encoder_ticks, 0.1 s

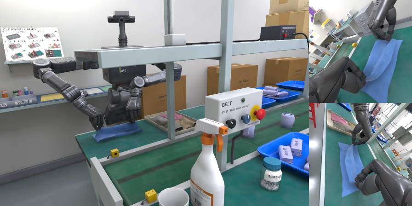R joints 83 81 -102 103 110 -34 -42, 433 -354 49, 4 4 -100, 67 74 5, 0, tips 15 35 123, 23 45 124, 6 42 123, -10 43 56, -22 41 51. L joints 78 0 -93 83 42 -58 54, 475 -181 53, 4 -3 -100, -75 66 -5, 0, tips 15 -31 124, 22 -43 123, 4 -42 123, -10 -43 56, -22 -42 51. Torso joints 245. Base. Camera 1482 -620 461, -83 49 -27, 51 86 -5
2996,2969,892,3225,3303,1664,1565,0,15,35,123,23,45,124,6,42,123,-10,43,56,-22,41,51,2933,2050,989,2993,2526,1391,2657,0,15,-31,124,22,-43,123,4,-42,123,-10,-43,56,-22,-42,51,245,0,0,2048

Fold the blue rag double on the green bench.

2980,2973,886,3231,3302,1683,1557,0,17,48,119,21,39,121,5,39,121,-10,43,56,-21,41,51,2921,2050,984,2993,2512,1395,2663,0,16,-45,120,21,-39,121,5,-39,121,-10,-43,56,-21,-42,51,245,0,0,2048
